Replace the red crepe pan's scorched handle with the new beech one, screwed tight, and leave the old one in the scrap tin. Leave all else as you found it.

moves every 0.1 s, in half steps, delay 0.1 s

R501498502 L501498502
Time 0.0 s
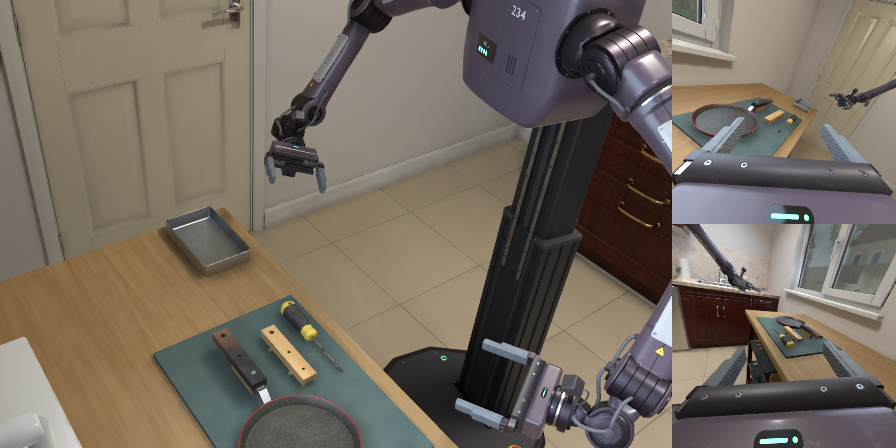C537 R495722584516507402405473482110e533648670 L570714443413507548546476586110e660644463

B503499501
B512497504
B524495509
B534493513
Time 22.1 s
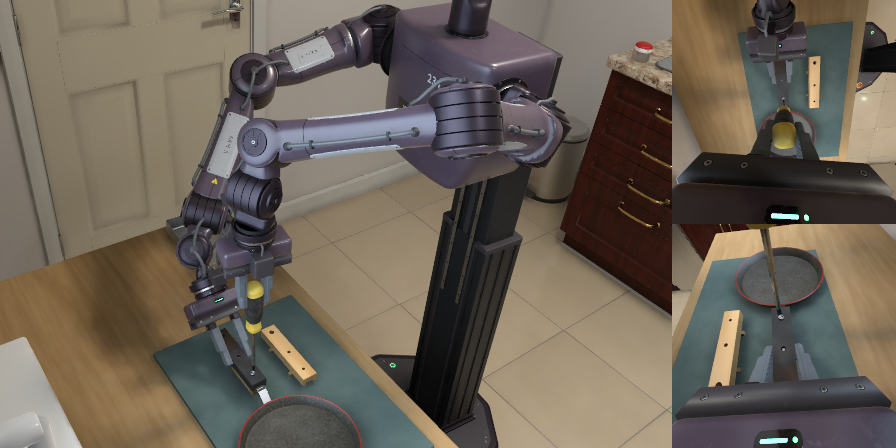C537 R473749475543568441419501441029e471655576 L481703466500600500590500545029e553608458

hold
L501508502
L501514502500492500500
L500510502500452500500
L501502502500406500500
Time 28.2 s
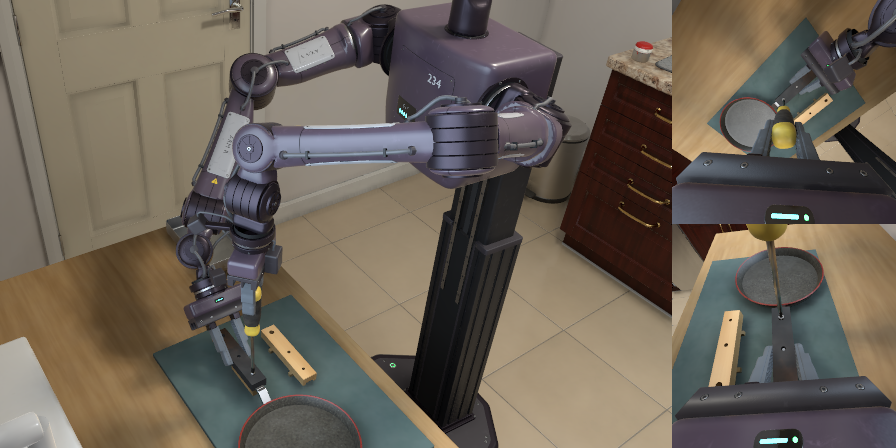C537 R473749475543568441419501441029e471655576 L480704466500600500509500600029e552613456

L502502499500384500500e492500506
L504502501500384500500e493502504
L504502501500384500500e493506502
L504502501500386500500e493508502
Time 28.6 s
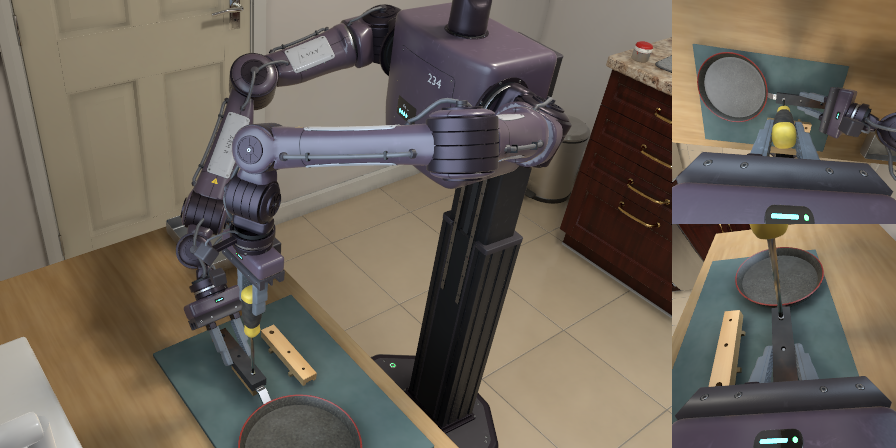C537 R473749475543568441419501441029e471655576 L481704465500600500429500571029e552614455

L504502501500386500500e493504504
L504502501500386500500e493502504
L504502501500384500500e493502504
L504502501500384500500e493506502
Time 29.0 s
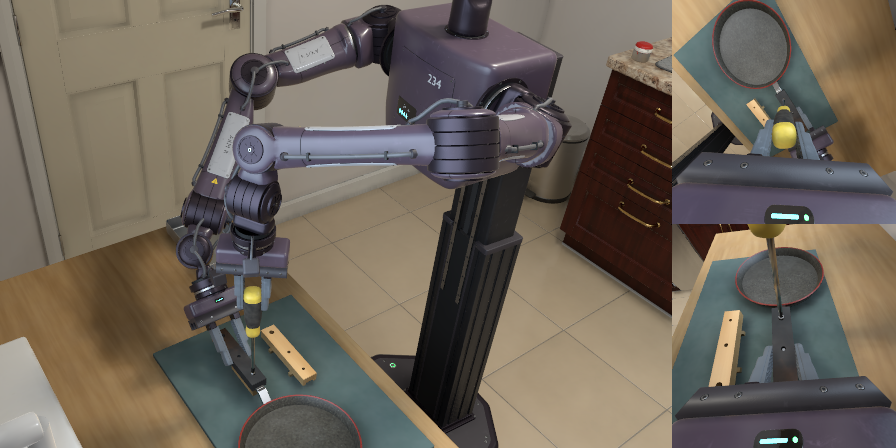C537 R473749475543568441419501441029e471655576 L481704465500600500400500503029e552614455

L504502501500386500500e493506502
L504502501500386500500e493506502
L503502503500384500500e493506502
L503502503500384500500e493502504
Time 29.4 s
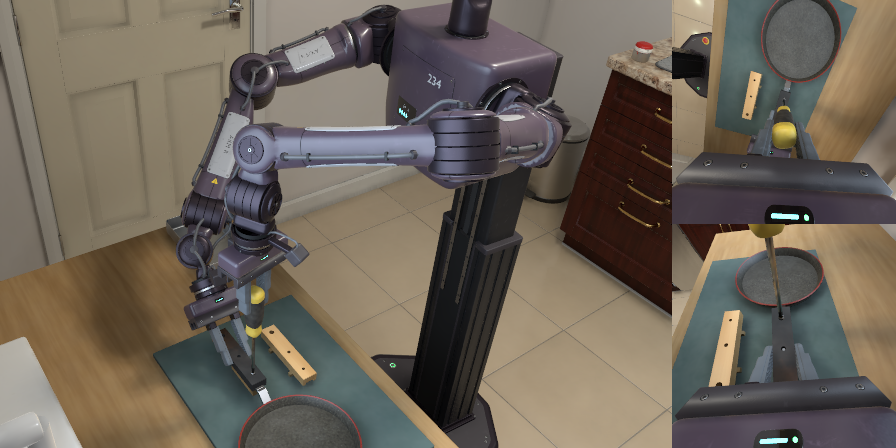C537 R473749475543568441419501441029e471655576 L481704465500600500443500418029e552615455

L503502503502386500500e495502503
L503502503502386500500e495502503
L501502502500386500500e493508502
L501500504500392500500
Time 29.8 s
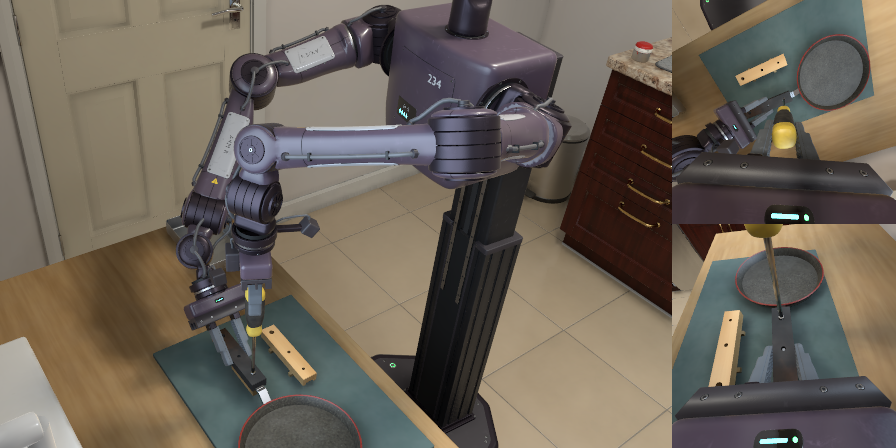C537 R473749475543568441419501441029e471655576 L481704465500600500526500403029e553614455

L501494502500432500500
L502486500502484500500
L504486501500546500500
L503492503500592500500e492478515
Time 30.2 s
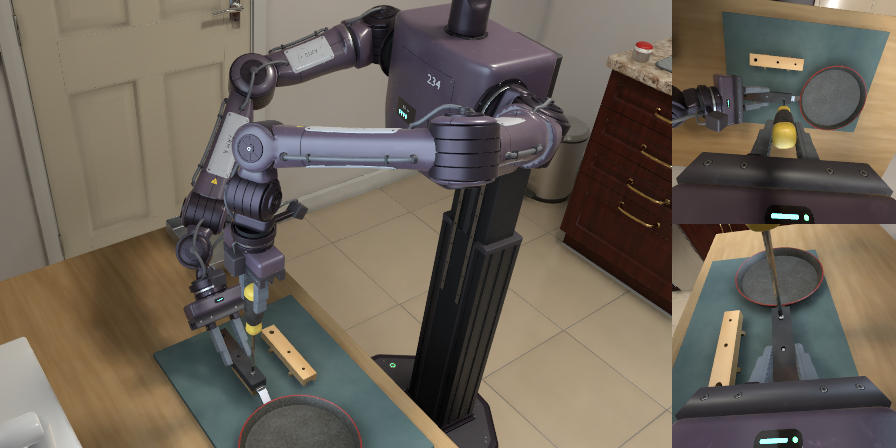C537 R473749475543568441419501441029e471655576 L481703465500600501560500420029e553616454

L501498502500608500500e494474517
L500498500500612502500
L502498500500614500500
L502498500498612500500
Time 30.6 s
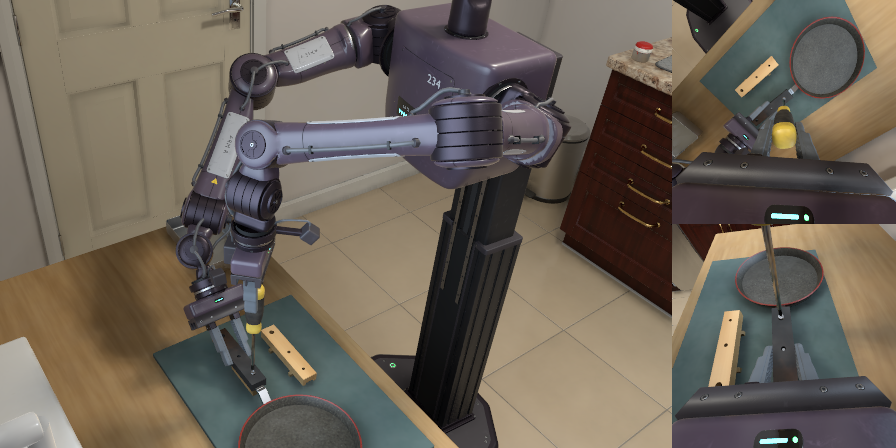C537 R473749475543568441419501441029e471655576 L481702465500600501476501403029e553611456

L500498502498612501500
L501498502500614500500e492496508
L501496502500614500500e491506502
L501498502500612500500
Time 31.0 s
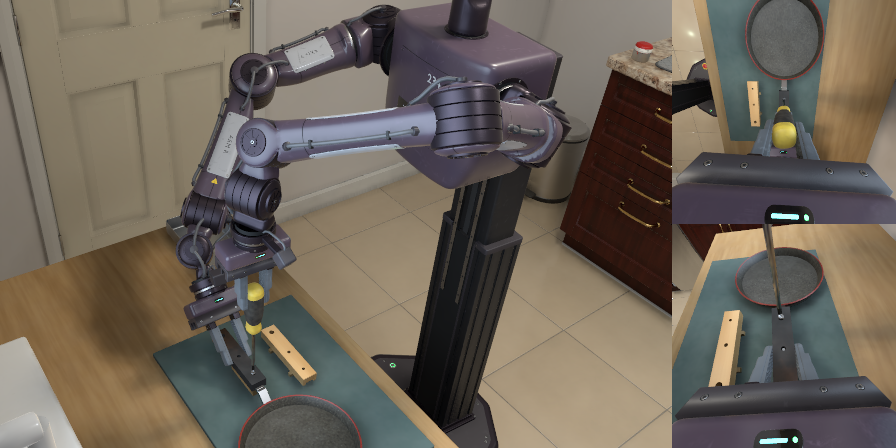C537 R473749475543568441419501441029e471655576 L481702465500600500410500456029e552607458

L500498502500612500500e492502506
L500498502500614500500e491510502
L501500502500614500500
L501498502500614500500e493502504
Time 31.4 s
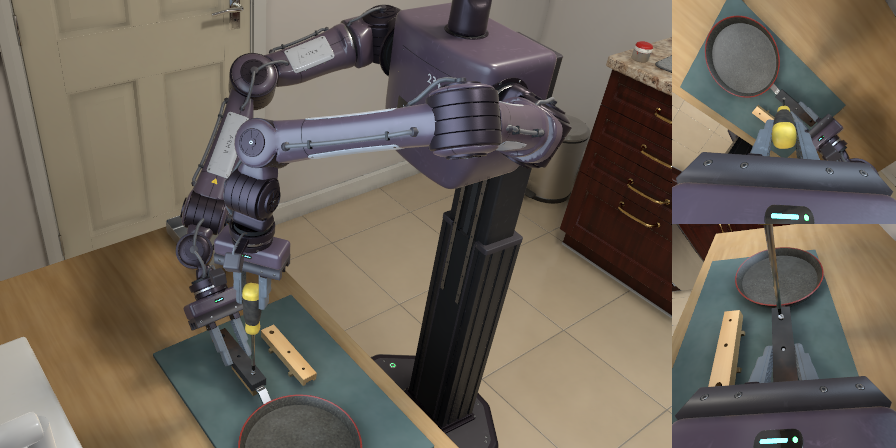C537 R473749475543568441419501441029e471655576 L481702465500600500409500540029e552608458

L501496504500614502500e494508500
L501498504500612500500e495504503
L503498505500612500500e493504504
L503498503500614500500e493504502
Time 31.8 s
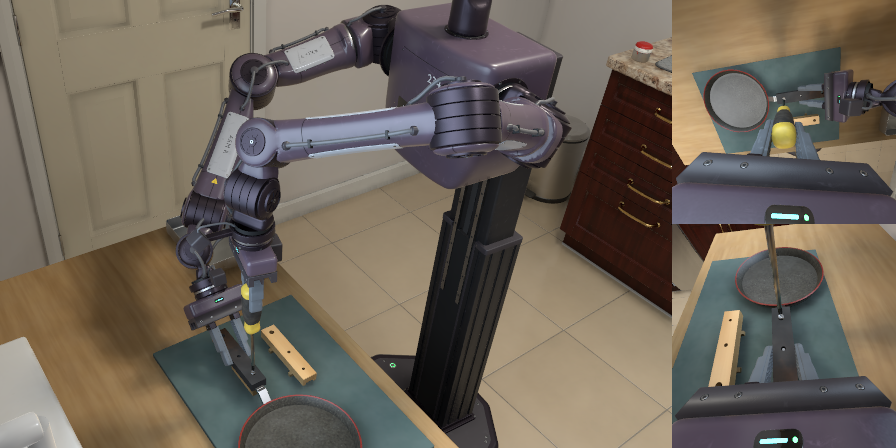C537 R473749475543568441419501441029e471655576 L480702465500600500472500596029e552607459

L503498503500614500500e493504502
L503498503500614500500
L503500503500612500500e493506502
L503498505500606500500
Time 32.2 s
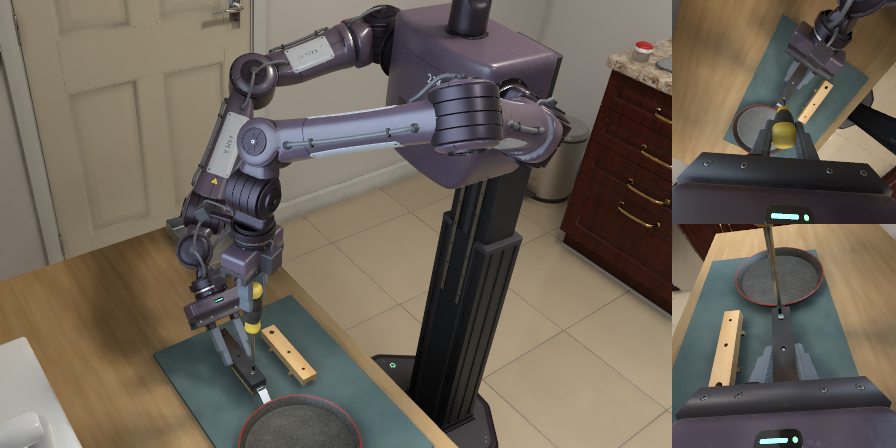C537 R473749475543568441419501441029e471655576 L481702466500600500556500583029e552607459

L503498503500566500500
hold
L502498500500502500500
hold
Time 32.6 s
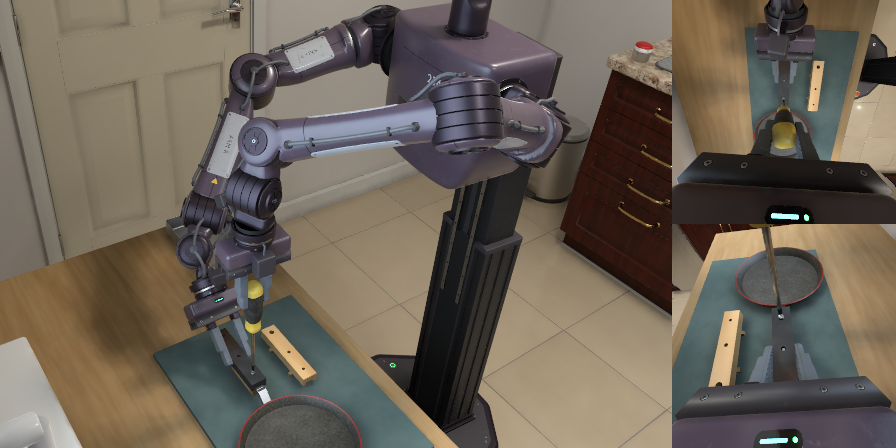C537 R473749475543568441419501441029e471655576 L481702466500600500584500554029e552606459

L501500502
L501506502e490516498
L501512502500492500500e490528491
L501510502500452500500e493534488
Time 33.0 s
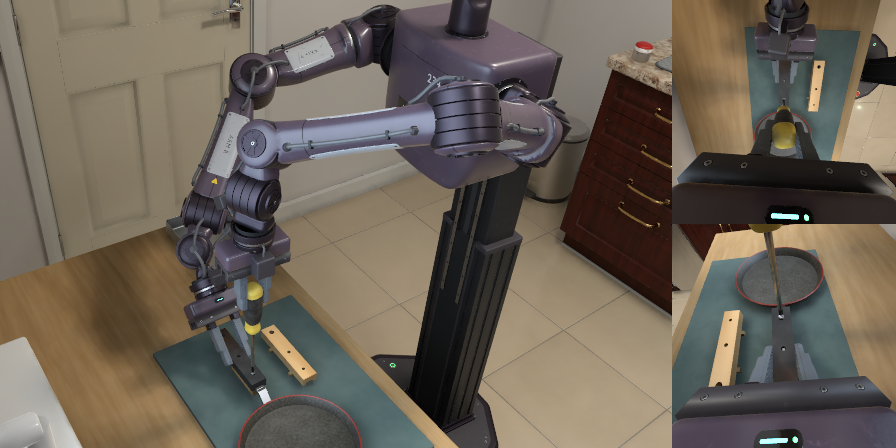C537 R473749475543568441419501441029e471655576 L481703466500600500584500554029e552607459

L502502500500410500500e494526492
L502502500500390500500
L502502500500386500500
L502502500500386500500e493520496
